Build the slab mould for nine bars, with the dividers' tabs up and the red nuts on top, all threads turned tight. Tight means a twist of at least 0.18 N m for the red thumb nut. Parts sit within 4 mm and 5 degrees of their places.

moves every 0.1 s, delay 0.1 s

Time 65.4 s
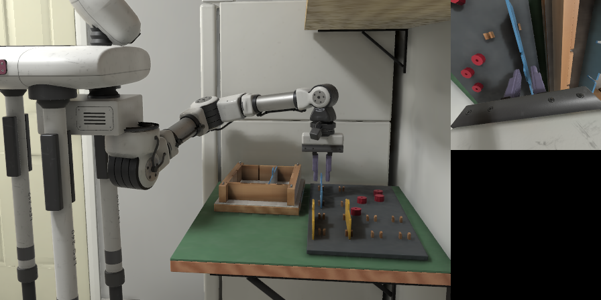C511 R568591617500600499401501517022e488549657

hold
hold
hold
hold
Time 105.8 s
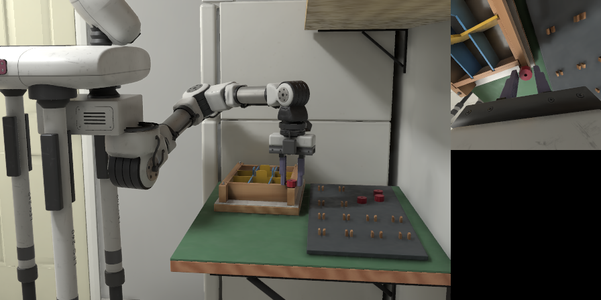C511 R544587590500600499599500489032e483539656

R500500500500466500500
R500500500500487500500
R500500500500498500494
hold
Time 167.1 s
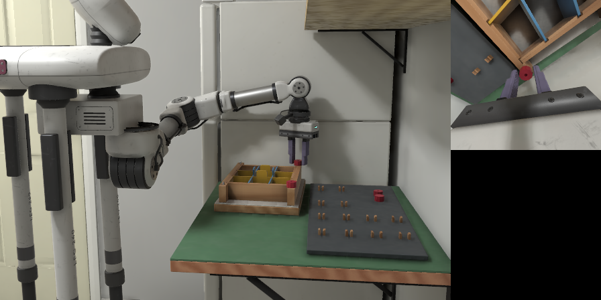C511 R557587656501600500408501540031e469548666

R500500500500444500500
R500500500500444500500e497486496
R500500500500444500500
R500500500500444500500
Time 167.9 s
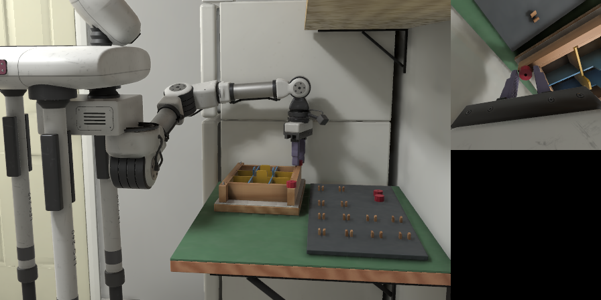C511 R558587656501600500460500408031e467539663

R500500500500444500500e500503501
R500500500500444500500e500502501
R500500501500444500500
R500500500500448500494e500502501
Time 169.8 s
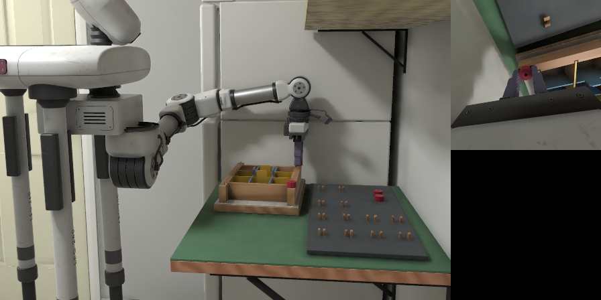C511 R558587656500600499456500410024e469549666

R500500500500556500500e498500500
R500500500500556500500
R500500500500556500500
R500500500500556500500e499503501
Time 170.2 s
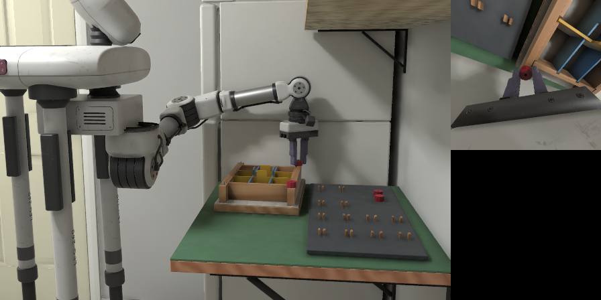C511 R558587656500600500404500473024e470550666

R500500500500556500500e497494499
R500500500500555500500
R500500500500555500500
R500500500500556500500e500504501
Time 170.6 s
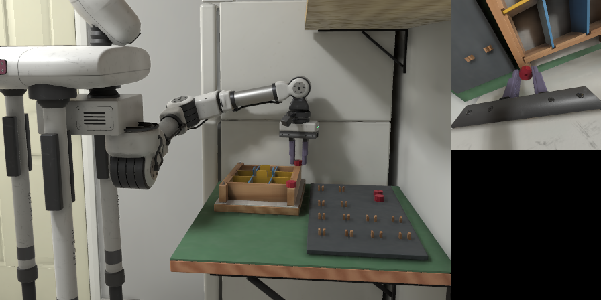C511 R558588656501600500410501544024e469550666

R500500500500556500500e497494499
R499500500500552500510
R499500500500533500507
R500500500500512500500
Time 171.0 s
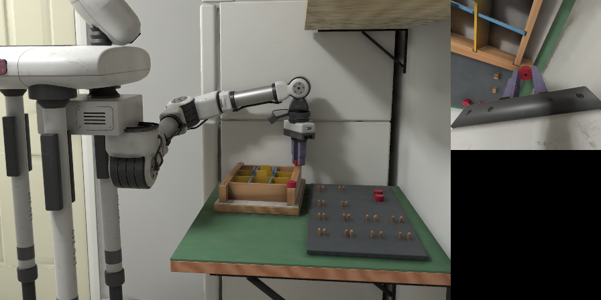C511 R558588656501600500476501597024e469550666

hold
R500500500500496500500
R500500500500477500500
R500500500500456500500
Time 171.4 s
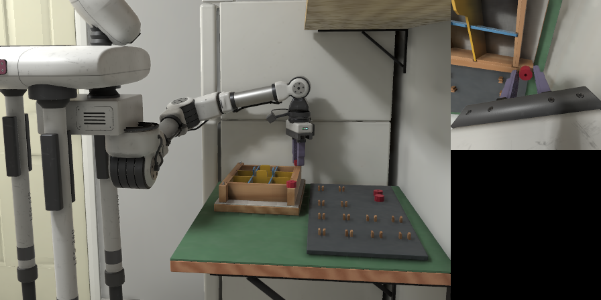C511 R558588656501600500474501597031e469550666

R500500500500446500500e497487497
R500500500500444500500
R500499500500444500500
R499500500500444500500
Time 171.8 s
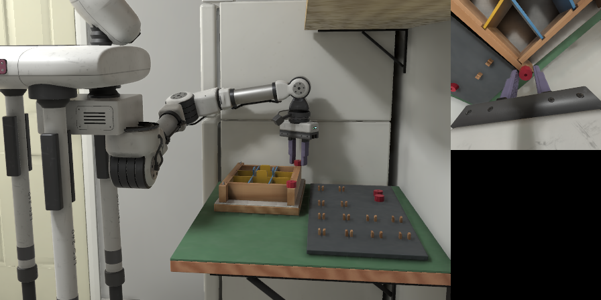C511 R558588656501600500413501549031e468544665

R500500500500444500500
R500500500500444500500
R500500500500444499500
R500500500500444499500e498497499
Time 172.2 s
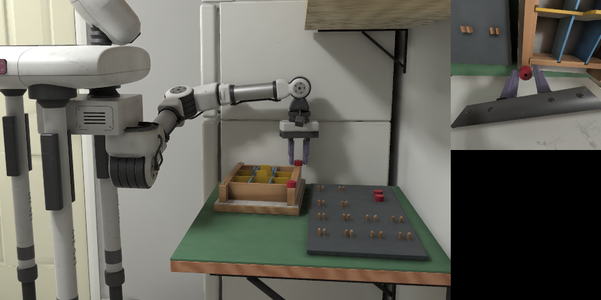C511 R558588656500600500405500468031e467540663

R500499500500445500500
R500500500500445500500e500501500
R500500500500444500500e500502501
R500500500500444500500
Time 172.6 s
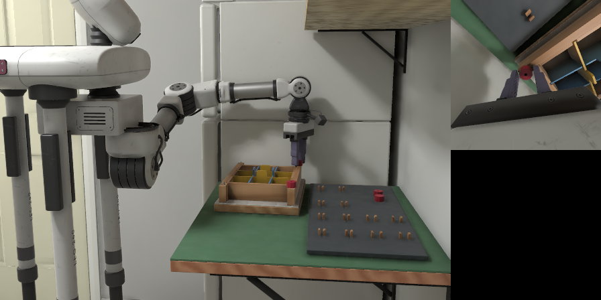C511 R558587656500600500450500413031e467539663

R500500500500444500500e500502501
R500500500500444499500
R500501501500444500500e499499500
R500499500500448500494e500503501
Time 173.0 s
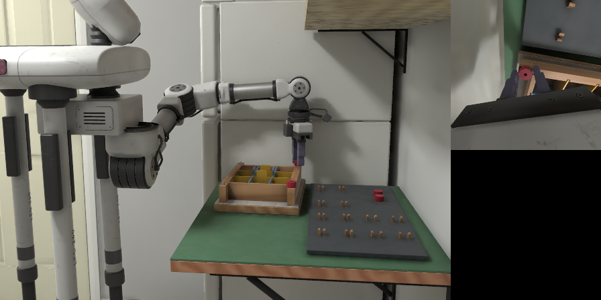C511 R558588656501600499532499405031e467539663

R500500500500467500500
hold
hold
hold
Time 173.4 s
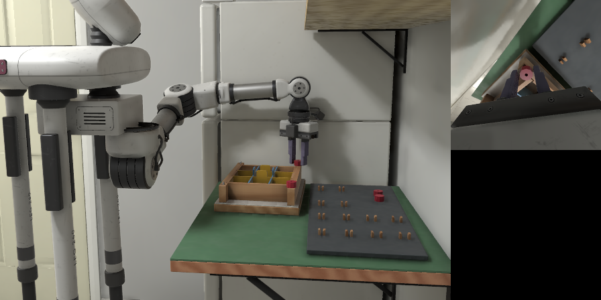C511 R557587656501600499573499432031e467540663

R500500500500500500494
hold
R500500500500500500494
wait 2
R500500500500522500500
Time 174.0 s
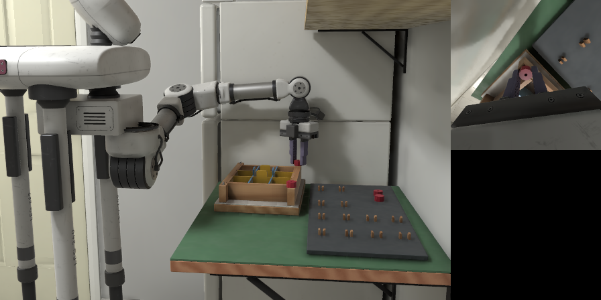C511 R558587656501600499573499432025e467540663

R500500500500544500500
R500500500500552500500
R500500500500552500500
R500500500500553500500
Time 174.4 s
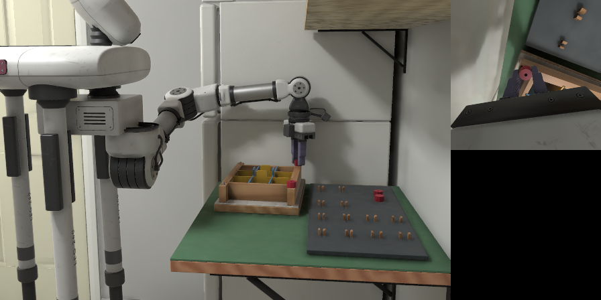C511 R558587656501600499521499402025e468544665

R500500500500553500500
R500500500500552500500
R500500500500552500500
R500500500500553500500
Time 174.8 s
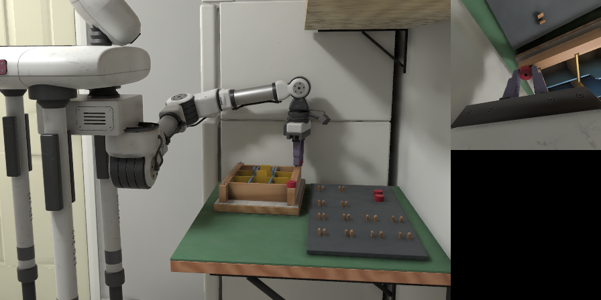C511 R558588656501600499446500416025e469549666

R500500500500553500500e500500500
R500500500500553500500
R500500500500553500500
R500500500500553500500
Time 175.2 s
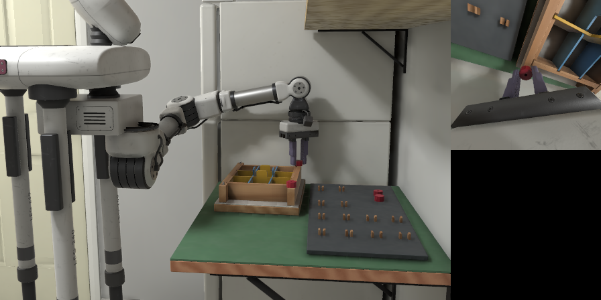C511 R558588656501600499405500470025e469549666

R500500500500554500500e498494499
R500500500500555500500
R500500500500551500500
R499500499500532500500
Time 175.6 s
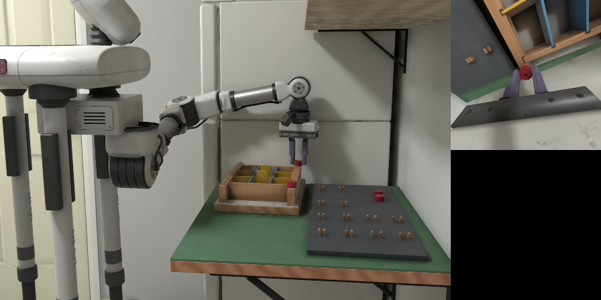C511 R558588656501600499416501554025e469550666

R500500500500513500504
hold
R500500500
hold
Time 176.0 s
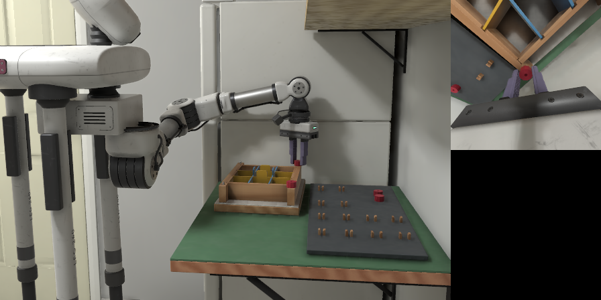C511 R558588656501600499427501568025e470551666

hold
hold
R500500500500501500514
hold
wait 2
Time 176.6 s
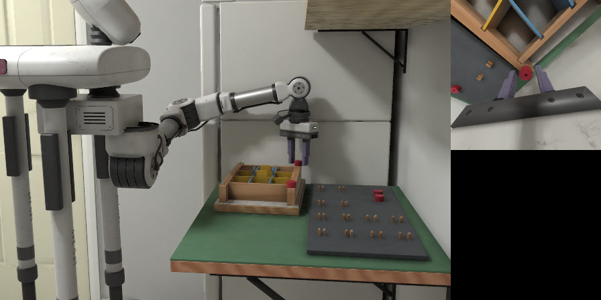C511 R558588656501600499428501569039e470551666

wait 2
R501489499
R504480497
R517484488500496500500
R531494479500492500500
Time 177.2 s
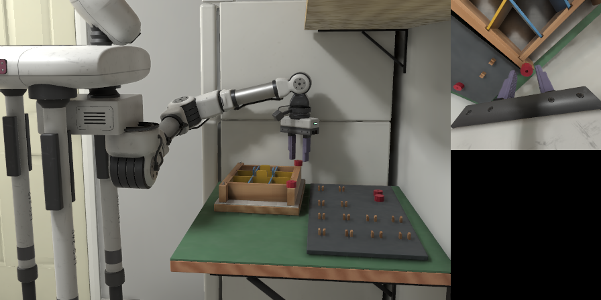C511 R559582655501600499427501569039e473548664

R541504472501487500500
R545510470501483500500
R546513469500482500500
R546514468500481499500
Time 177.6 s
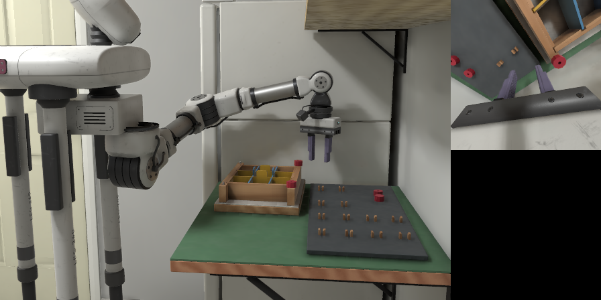C511 R574584645500600500416500555039e487547657

R546514468500481499500
R546514469500481499500
R545514470500482500500
R542515471500485500500
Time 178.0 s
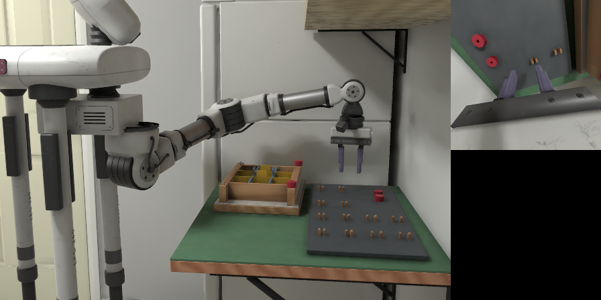C511 R597590629500600499403501526039e511550639

R533514477501490499500
R522513485
R511507494500499499500
hold
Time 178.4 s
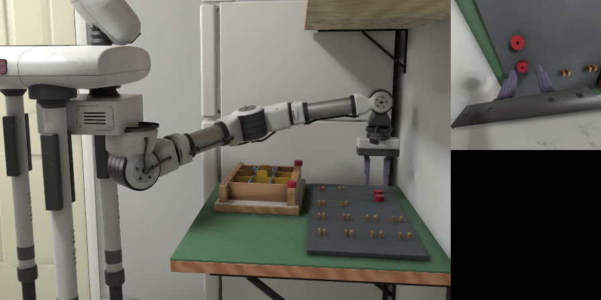C511 R609596620501600499401501514039e520553627

R500501500
hold
R500501500
R500507501
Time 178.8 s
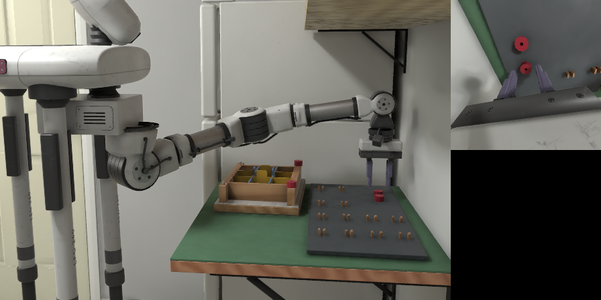C511 R609596620501600499401501514039e520554627

R500514500500501500500
R500515500
R500510500
R500505500
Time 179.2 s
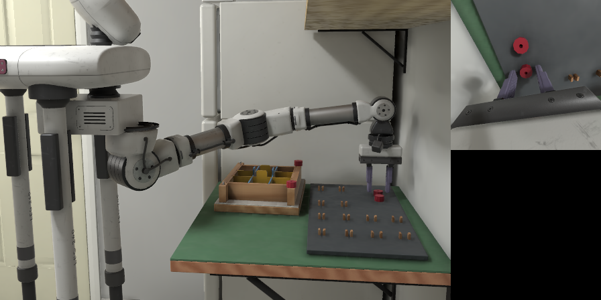C511 R609601620501600499401501514039e520556628

hold
hold
R500500500500500500461
hold
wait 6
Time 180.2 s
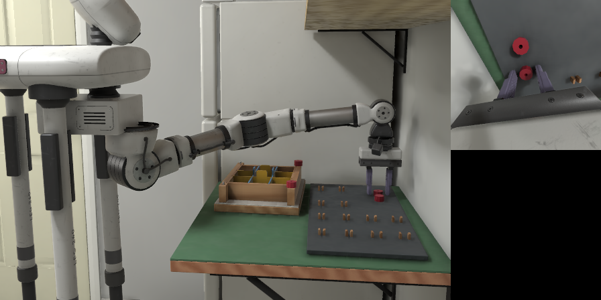C511 R610602620501600499401501514039e520556629

hold
hold
hold
hold
R500486500
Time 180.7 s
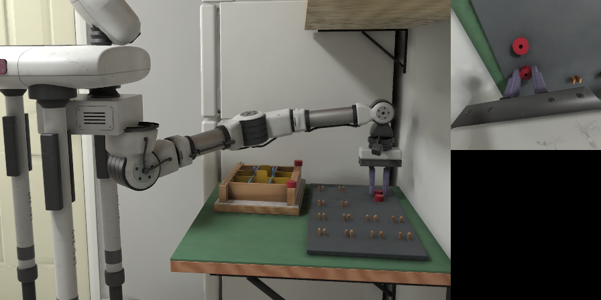C511 R610602620501600499401501514024e520556629

R498473501
R490466505500498500500
R479468511500494500500
R465476517500483500500
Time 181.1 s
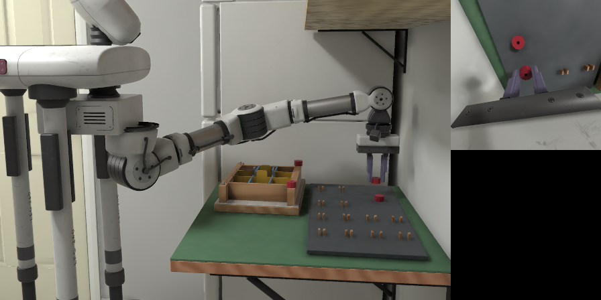C511 R607591622501600500401501512024e519552629

R454487521500471500500
R450493523500462500500
R450496523500458500500e452487537
R451497522500456500500e452484530
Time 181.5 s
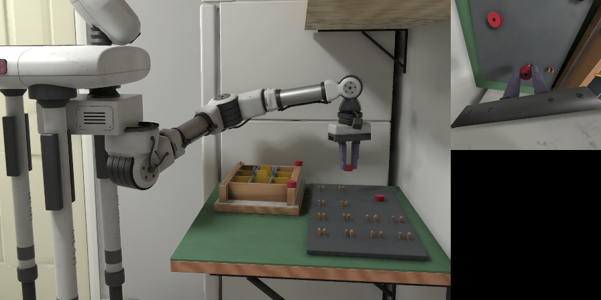C511 R585585632502600501408502460024e497544650

R451497522500455500500
R451497522500455500500
R451497523500455499500
R451497523500456499500e451498518
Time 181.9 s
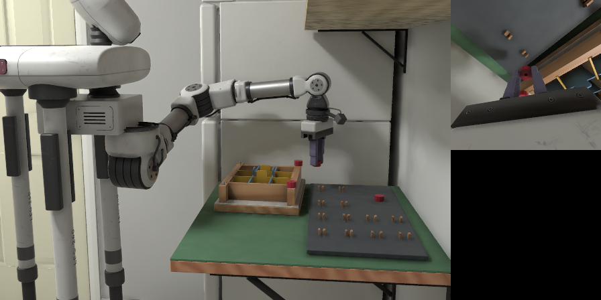C511 R566584641501600502446502416024e480539658

R452496522500456499500e452504516
R452497523500456499500e453509515
R452497523500456499500e451501509
R451497522500455499500e449495503
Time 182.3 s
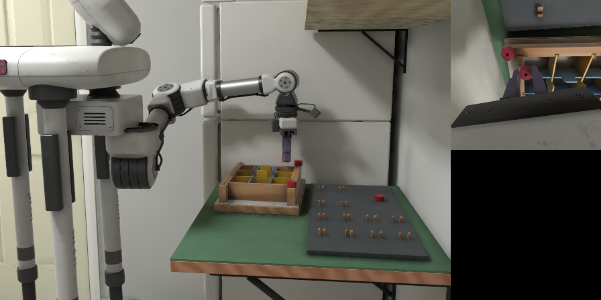C511 R542582652502600503517503402024e453539666

R451497522501456499500e451503503
R450498523501460499500e451508502
R452500523500466499500
R461505518500479499500
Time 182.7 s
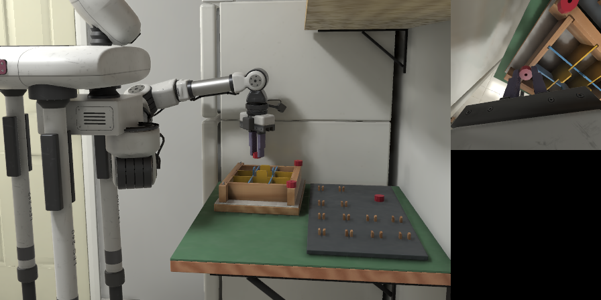C511 R524582660502600505566502425024e437540666

R473510512500491500500
R487509506
hold
R500500500500500500500
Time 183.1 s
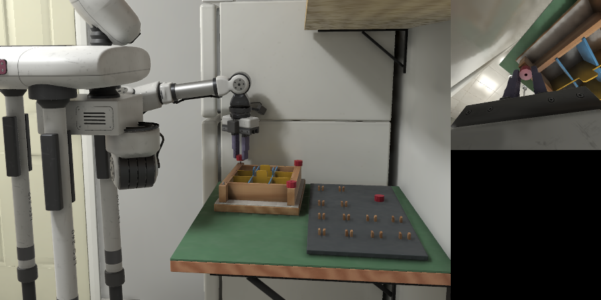C511 R514585665501600504575502434024e424542665

hold
R500500500500500500504
R500501500e501505502
R501502500e502509504
R501503500e501508503
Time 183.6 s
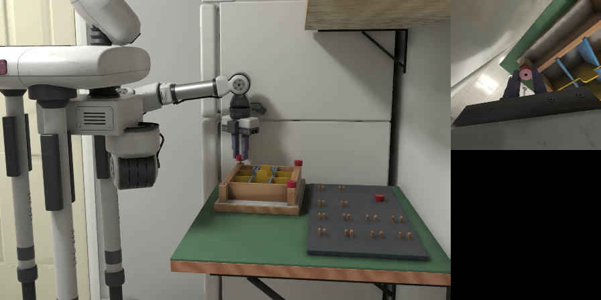C511 R514585665501600504576502435024e424544666

R500504500
R499504500
R500503499
R500502500500500500504
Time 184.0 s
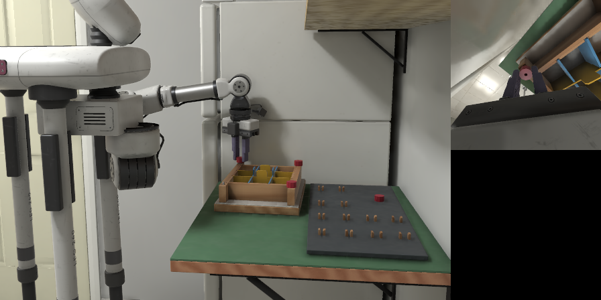C511 R514586665501600504576502435025e424545666

hold
hold
R500501500500523501500
R500501500501546502500
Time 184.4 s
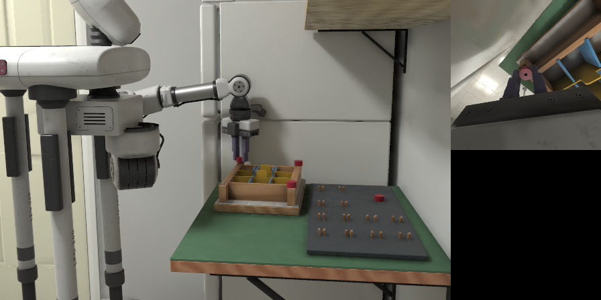C511 R514586665502600504567502425024e424546666

R500501500501555503500e502501501
R500501500502556504500
R500501500502557504500e503495499
R500501500502556504500e502496499
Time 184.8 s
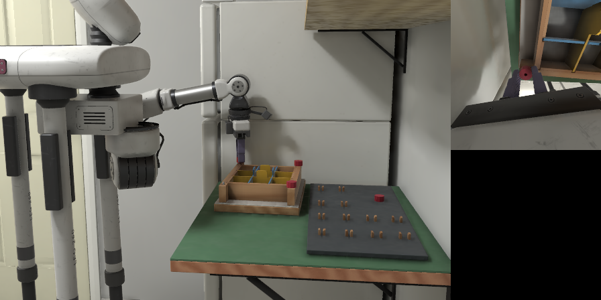C511 R514586665502600503500503400024e424548667

R500501500502556504500e502501501
R500501500502556503500e501497499
R500500500501556503500
R500500500501556503500e500498499
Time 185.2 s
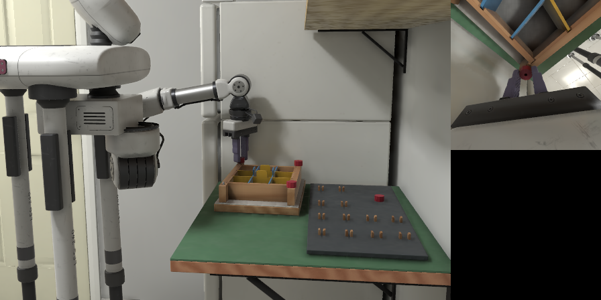C511 R514586665502600504419504441024e424548667

R500500500501556503500e500497499
R500500500501556504500e501498500
R500500500501556504500e502498500
R500500500501556504500e502499500
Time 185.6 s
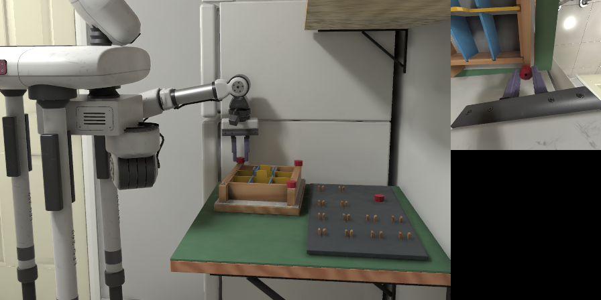C511 R514586665502600505401502511024e424548667

R500500500501555504500e502495499
R500500500502555505500
R500500500502556505500
R500500500502553504510
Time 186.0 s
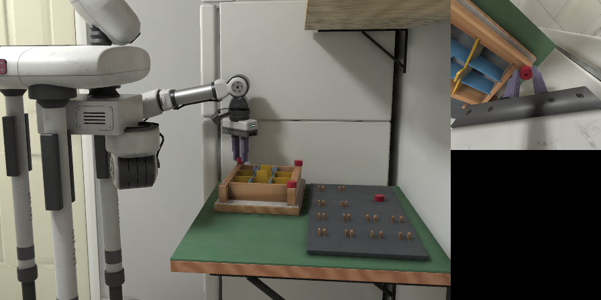C511 R514587665503600504450498587024e424551668

R500500500502533503508
hold
hold
R500500500501500501500
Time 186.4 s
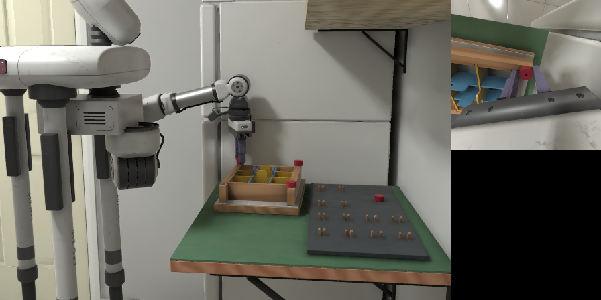C511 R514587665502600504477496597034e425553669

hold
R500500500500496500500
R500500500500477499500e499490497
R500500500500456498500
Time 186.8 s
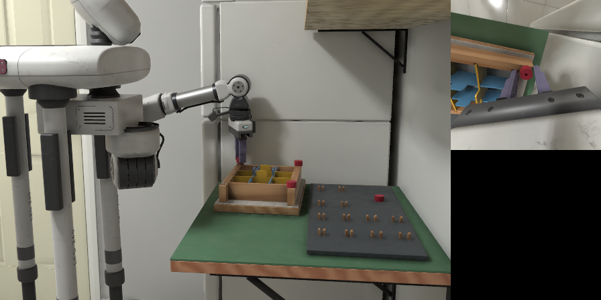C511 R514587665502600505464496593032e425551668

R500500501500446498500
R500500500499444497500e497481493
R500500500500444497500e495485494
R499500500500444497500e498495498
